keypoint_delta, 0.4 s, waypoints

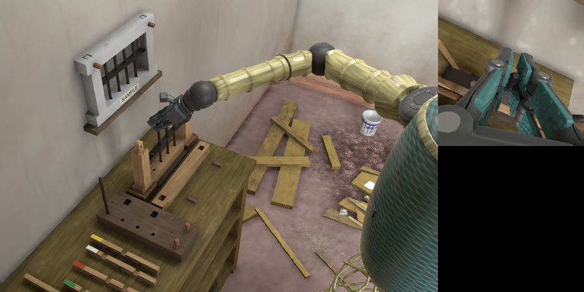R -173 977 1126, -68 71 20, 29 0 96, 9. Base. Camera 1214, 3 69 72, 100 -4 0

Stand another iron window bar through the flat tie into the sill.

R500526500502501508497501491 B500500500
